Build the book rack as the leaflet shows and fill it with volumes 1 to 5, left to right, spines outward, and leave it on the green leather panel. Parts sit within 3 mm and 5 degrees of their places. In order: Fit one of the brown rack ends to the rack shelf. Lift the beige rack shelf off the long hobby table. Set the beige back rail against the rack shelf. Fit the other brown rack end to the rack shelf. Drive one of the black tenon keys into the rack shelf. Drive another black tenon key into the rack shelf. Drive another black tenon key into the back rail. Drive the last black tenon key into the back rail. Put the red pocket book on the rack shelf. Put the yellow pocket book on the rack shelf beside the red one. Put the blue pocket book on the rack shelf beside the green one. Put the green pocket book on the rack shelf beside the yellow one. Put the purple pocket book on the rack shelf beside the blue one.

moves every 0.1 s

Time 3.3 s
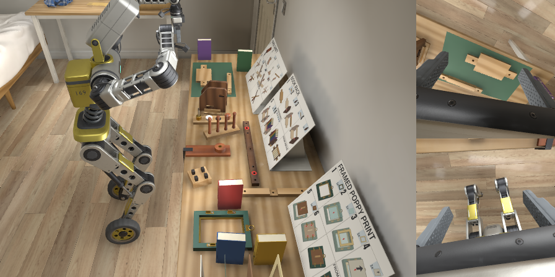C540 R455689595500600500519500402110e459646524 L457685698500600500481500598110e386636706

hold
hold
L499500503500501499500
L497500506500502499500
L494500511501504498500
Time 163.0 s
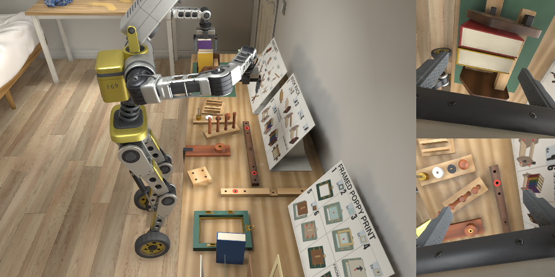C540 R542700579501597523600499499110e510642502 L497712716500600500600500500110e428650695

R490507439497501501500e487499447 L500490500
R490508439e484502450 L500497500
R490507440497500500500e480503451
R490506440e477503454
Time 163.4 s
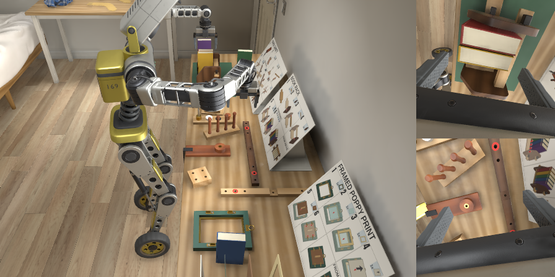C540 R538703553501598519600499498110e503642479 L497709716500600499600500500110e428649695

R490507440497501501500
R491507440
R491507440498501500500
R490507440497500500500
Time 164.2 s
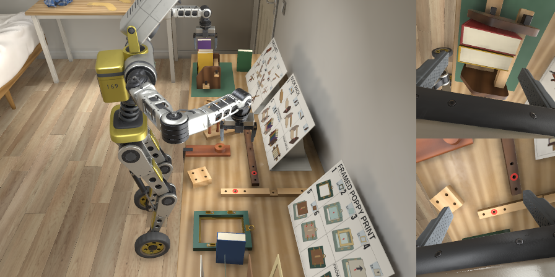C540 R530708502501599514600500496110e475649448 L497709716500600499600500500110e428649695

R490507440
R491506440497501500500
R491507440
R491507440497501501500
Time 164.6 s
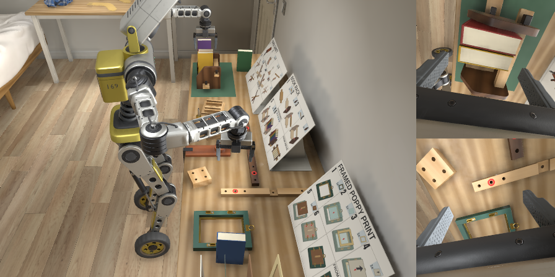C540 R525711476501599510600500494110e459655441 L497709716500600499600500500110e428649695

R491507440497501501500
R491506440497501500500
R490507439
R490507439497500500500
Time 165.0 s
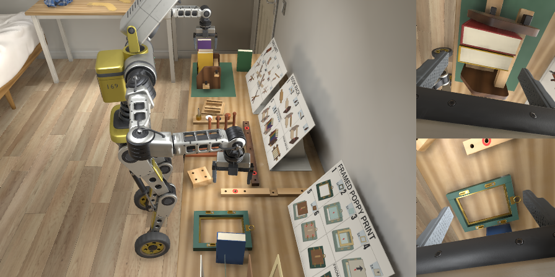C540 R521715447500600507600500493110e449658439 L497709716500600499600500500110e428649695

R490507440497501500500
R491506441497501500500
R491506440497501500500e499502501
R491507440e504501501
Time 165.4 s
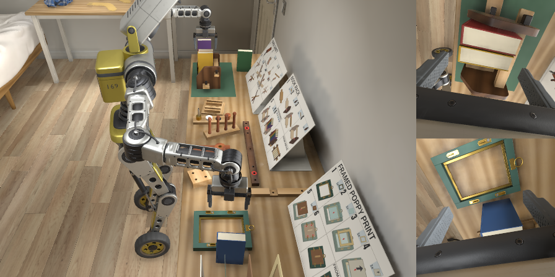C540 R516717422500600504600500492110e447658438 L497709716500600499600500500110e428649695

R491507444497500500500e508500501
R493506450497500500500
R495504461
R497502474498500500500
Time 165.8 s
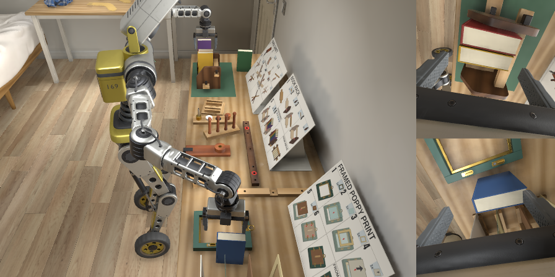C540 R513720402500600501600500492110e451658439 L497709716500600499600500500110e428649695

R499501487
R501500496
hold
hold
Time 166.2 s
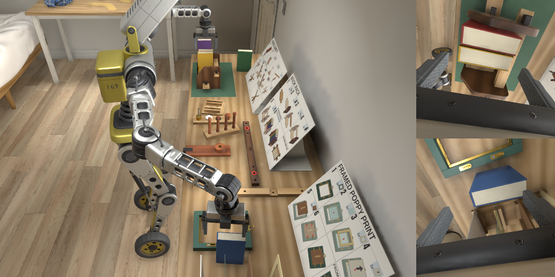C540 R513720400500600500600500492110e453657439 L497709716500600499600500500110e428649695

R509505501
R517510501
R516518500
R509523500
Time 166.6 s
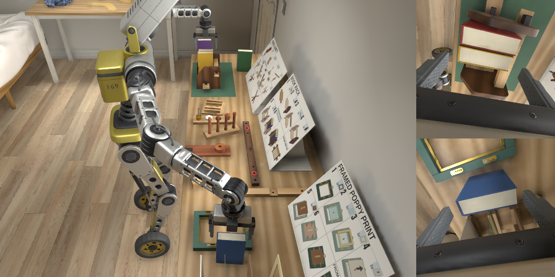C540 R518724401500600500600500492110e460657441 L497709716500600499600500500110e428649695

R503524500
R501520500
R500512500
hold
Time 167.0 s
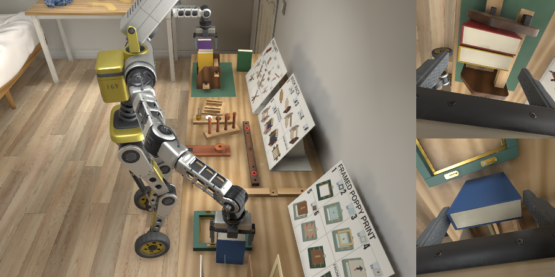C540 R519732401500600500600500492110e463658442 L497709716500600500600500500110e428649695

hold
R500500500500500500471
hold
hold
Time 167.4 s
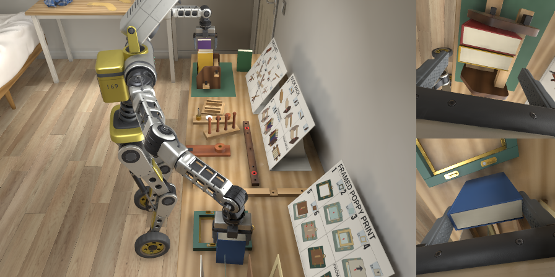C540 R519732401500600500600500492094e463658442 L497709716500600500600500500110e428649695

hold
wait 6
Re498504500 Le500500501
hold
hold
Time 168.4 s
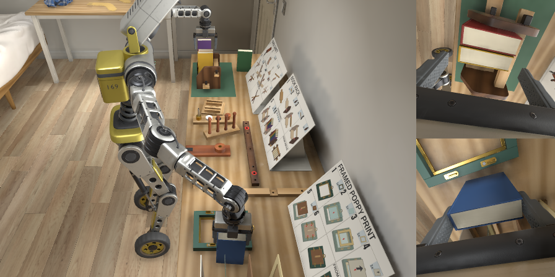C540 R519732401500600500600500492094e463659442 L497709716500600499600500500110e428649695

Re499504500 Le500500501
hold
hold
hold
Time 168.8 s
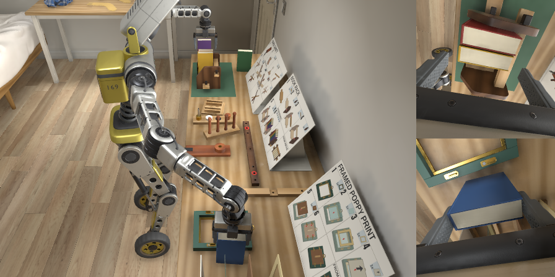C540 R519732401500600500600500492094e462660442 L497709716500600500600500500110e428649695

hold
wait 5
Re496517500
hold
Re494520501
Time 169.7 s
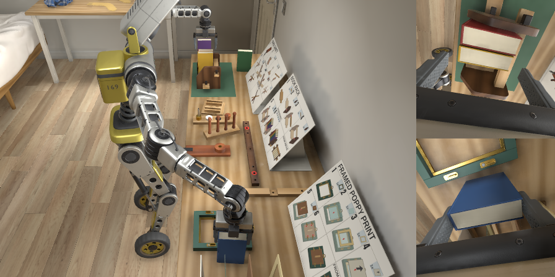C540 R520732401500600500600500493094e462661442 L497709716500600499600500500110e428649695

R497494499 L503500495
R495485498 L507500487
R495472505 L513500477
R499460518500501499500 L519500467500501500500
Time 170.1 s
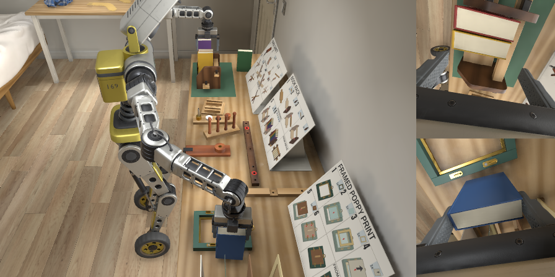C540 R518727402499600500600501492094e459661441 L500709711500600500600500500110e430648695

R501459531 L524501459500502500500
R499462538 L527501454
R499464541 L528499451500502499500
R498464542 L528500450
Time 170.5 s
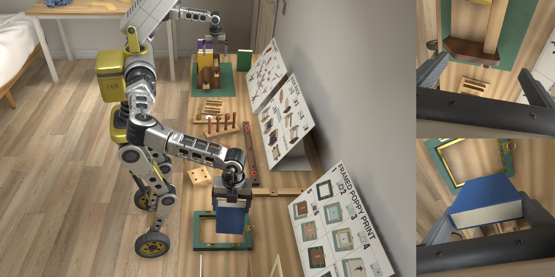C540 R518709419500600499600500492094e451645440 L512709689500600500600500497110e439646693

R499463542 L527500453500501500500e530492488
R499463542 L524500458500501500500e529491487
R499464542 L519499466500501500500
R499463542 L513500476
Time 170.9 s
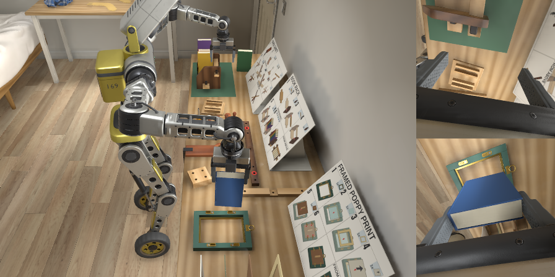C540 R518696434500600500600500492094e446636441 L521709674500600501600500496110e451643687

R500463542e498487504 L508501487499501500500
R500465542e500485505 L503500495
R499468544e503486505
R499471546e506488505
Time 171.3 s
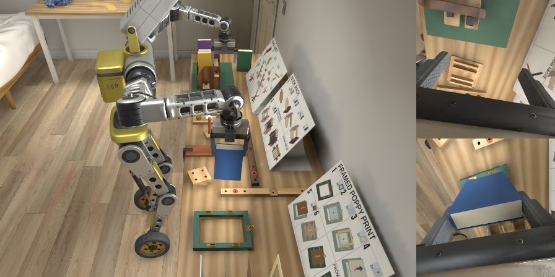C540 R517680455500600500600500492094e446630443 L523709670500600500600500495110e453643686

R499476548e508487506
R499481551e510483509
R499485552e512479512
R499489553e514478514
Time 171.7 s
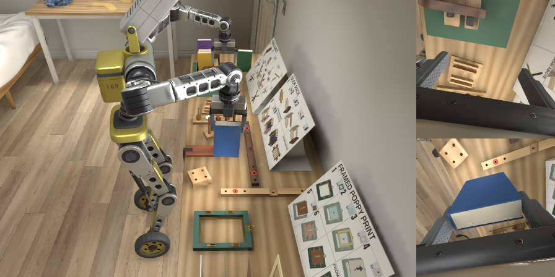C540 R517672476500600499600500492094e450623446 L523709670500600500600500495110e453643686

R499493554e517479515
R499496554e518477519
R500497554e518474523
R500497555e519473528
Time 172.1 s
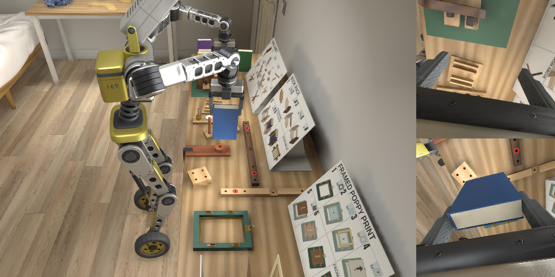C540 R516671496500600499600500492094e458613455 L523709670500600500600500495110e453643686

R500497553e519474530
R499497551e521483526
R500497543e522494518
R500498531e519501511
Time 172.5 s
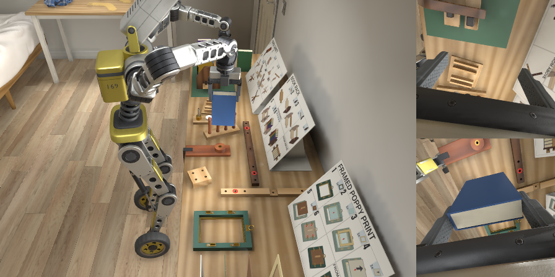C540 R516670519500600499600500492094e467605466 L523709670500600500600500495110e453643686

R501498518e512502506
hold
L500500500
hold
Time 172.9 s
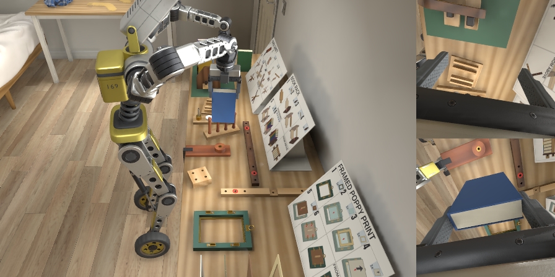C540 R516670522500600500600500492094e470606467 L523709670500600500600500495110e453643686

hold
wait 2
B498500505
B496500513
B493500522
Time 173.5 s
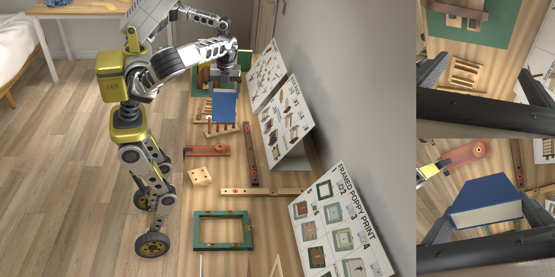C540 R516670523500600500600500493094e471606468 L520709672500600500600500496110e450643687

R500499501 L499500501 B491500531
R500499501 B488499539
B486499547
R499499501 L499499500 B484499554
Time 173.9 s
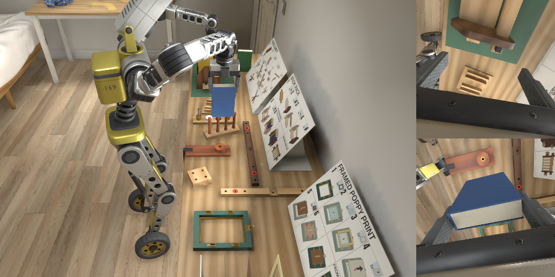C540 R515670534500600500600500504094e477606473 L503709682500600500600500508110e432643689

B482499561
L499500501 B480499566
B478499571
B477499576
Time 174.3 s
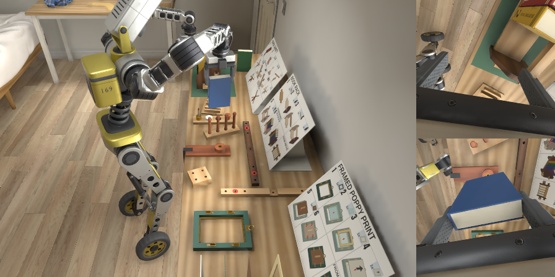C540 R511670552500600500597500523094e485606485 L471709694500600500596500527110e399643687

B476498580
B476498582
R500499500 B475498583
B475498584
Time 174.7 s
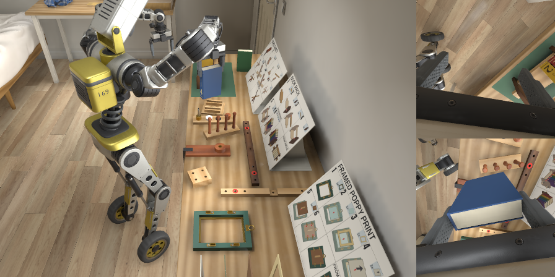C540 R502670572500600500589500546094e492606501 L428709701500600500587500549110e361643677

L499500500 B475498584
B475498582
B476498580
B477498577
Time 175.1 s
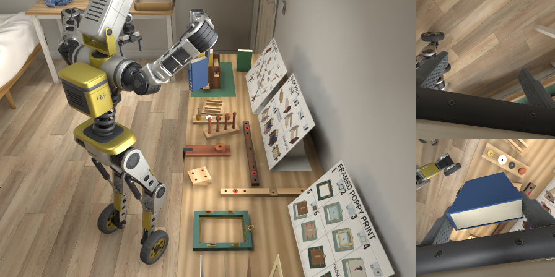C540 R487670589500600500575500566094e495606518 L384709696500600500573500569110e325644657

B478499573
B480499567
B482499562
L501500500 B483499556
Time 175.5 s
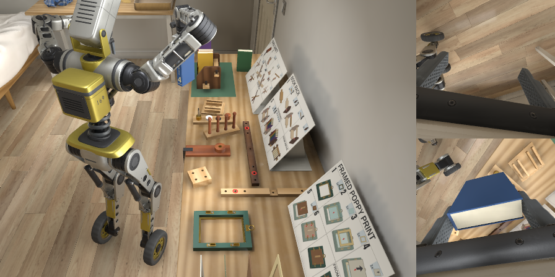C540 R472670601500600500560500580094e495606533 L350709685501600500557500582110e299644634

B485499549
R500499499 L501500500 B488499541
B491500532
B493500524
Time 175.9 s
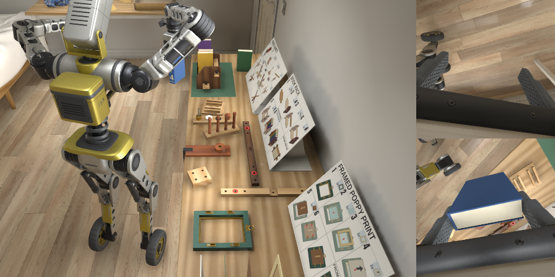C540 R463670606500600500550500586094e493606542 L332709675500600500547500588110e287644618

B495500515
R501499499 L501500500 B498500507
B503500501
L501500501 B510500500
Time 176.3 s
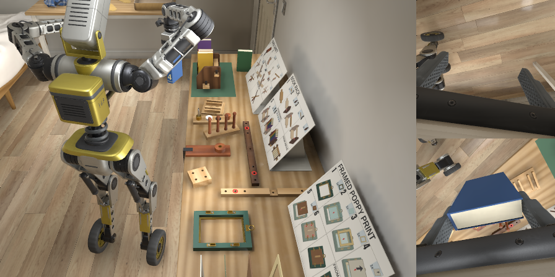C540 R460670607500600500547500588094e493606544 L326709671500600500544500590110e284644614

B518500500
B526500500
B534500500
B541500501
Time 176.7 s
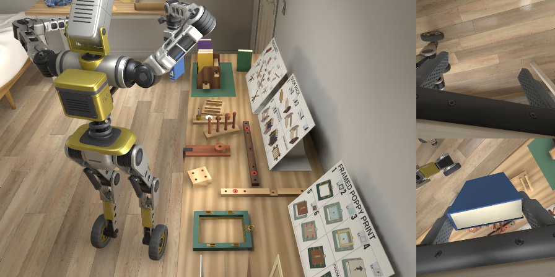C540 R462670615500600500547500588094e495606554 L328709680500600500544500590110e287643624

B547500501
B553500501
B558500500
B563500500
